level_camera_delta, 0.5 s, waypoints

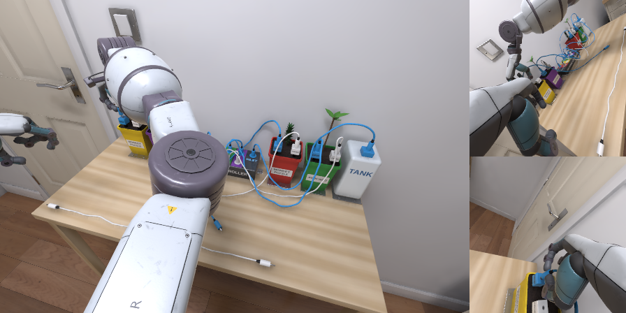R -394 388 700, 3 99 14, -76 -6 64, 0, tips 23 44 133, 35 69 136, 9 56 79. L -550 408 477, 6 97 24, -77 19 -61, 35, tips 23 -20 140, 23 -96 141, 9 -54 92. Base. Camera 578, 1 65 76, 100 -2 0

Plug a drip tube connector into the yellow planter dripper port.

R499510501500500500500t505522489i497481487m500500499 L500500500500500500501t500500500i500500500m500499500 B500500500
